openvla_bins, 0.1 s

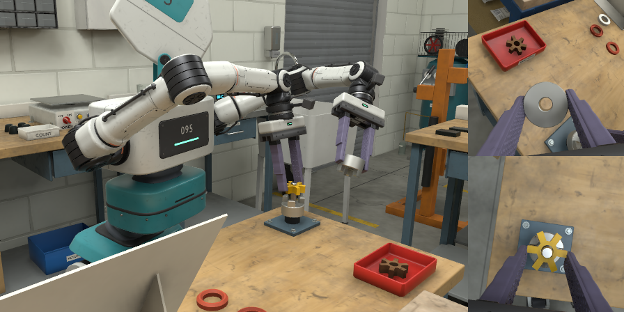R 145 71 1162, 15 99 8, -72 16 -67, 53. L 284 15 1099, -23 88 -41, -90 -35 -27, 57. Base. Camera 473, 1 -97 -25

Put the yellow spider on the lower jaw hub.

128 133 129 128 128 128 102 128 128 128 128 128 128 93 128 128 128
